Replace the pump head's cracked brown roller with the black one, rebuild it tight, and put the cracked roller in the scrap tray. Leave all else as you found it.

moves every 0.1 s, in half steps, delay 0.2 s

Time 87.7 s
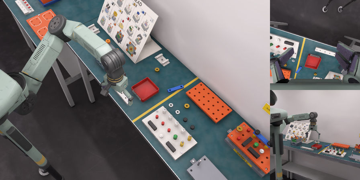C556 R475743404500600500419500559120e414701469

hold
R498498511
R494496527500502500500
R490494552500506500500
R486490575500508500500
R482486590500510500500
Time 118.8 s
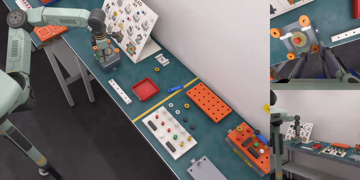C556 R453756476500600500537500407023e364705486

R502500500500394500500e500498500
R502500500500392500500e500500500
R502500500500392500500e500506502
R502498500500392500500e498500500
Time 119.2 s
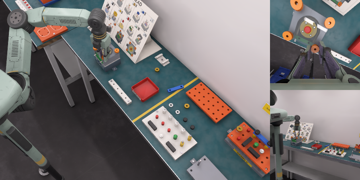C556 R453756476500600500593500463023e364705485

R502498500500396500500e498500500
R500500500500394500500e498500500
R500500500500402500500
R500500502500438500500
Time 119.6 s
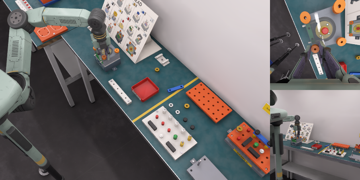C556 R453756476500600500590500543023e364706486

hold
R500500502500496500500
hold
hold
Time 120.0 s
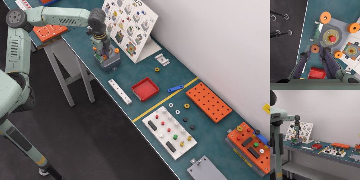C556 R453756476500600500561500579023e363703485

R500500502500502500510
R500500502500500500509
hold
hold
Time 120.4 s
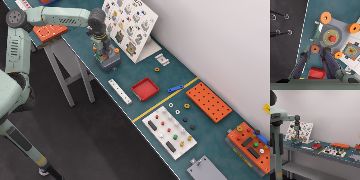C556 R453756476500600500560500580024e363703485

R500500498500508500500
R500500500500546500500e504522510
R500500500500586500500
R502500500500604500500
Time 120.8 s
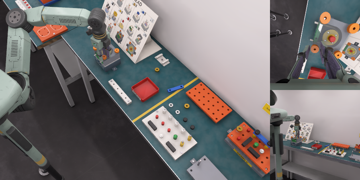C556 R453756476500600500562500579032e363703485

R500500500500606500500
R500500500500608500500
R500500500500608500500
R500500500500608498500e500508502
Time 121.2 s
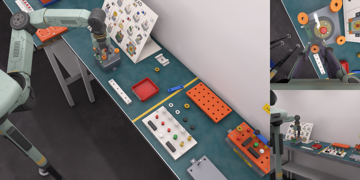C556 R453756476500600500598500518032e365711488

R500500500500606500500
R500500498502608500500e500494498
R500502500500606500500e498496498
R498500500500608500500e500506502
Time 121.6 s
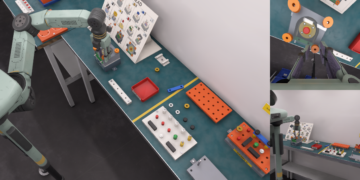C556 R453756476500600500580500440032e366714489

R500500500500608500500e500500500
R500500500500608500500
R500500500500604500500e498494498
R502500500500606500500
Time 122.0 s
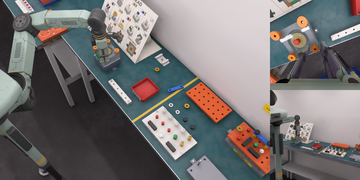C556 R453756476500600500511500401032e366714489

R500498500500606500500e500506502
R500500500500606500500e498496498
R500500500500608500500e498500500
R500500500500608500500e498494498
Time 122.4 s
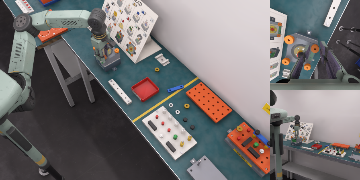C556 R453756476500600500436500423032e366715489

R500502500500608500500e500500500
R500500500500606500500e500508502
R500500500500606500500e500496498
R500500500500606500500
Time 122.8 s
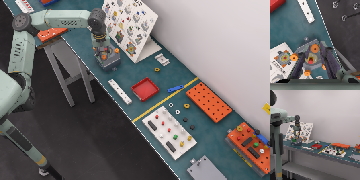C556 R453756476500600500400500495032e366714489

R500500500500606500500e498494498
R500500500500606500500
R498498500500600500500e503512504
R500500500500560500500
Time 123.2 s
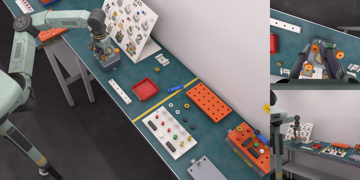C556 R453756476500600500427500569032e366714489

R502500500500522500500
hold
hold
R500500500500500500482
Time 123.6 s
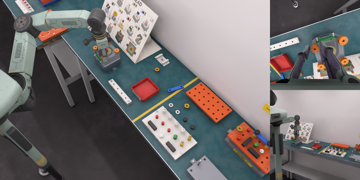C556 R453756476500600500468500595032e366716489

hold
hold
hold
hold
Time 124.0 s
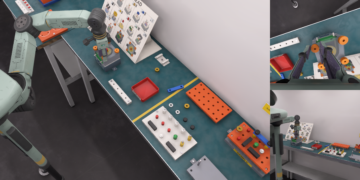C556 R453756476500600500468500595026e366716489

hold
hold
hold
R500500500500492500500
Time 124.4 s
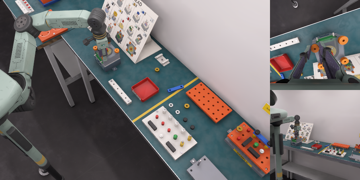C556 R453756476500600500468500595024e366716489

R500500500500454500500
R500500500500414500500
R500500500500398500500
R500500500500394500500
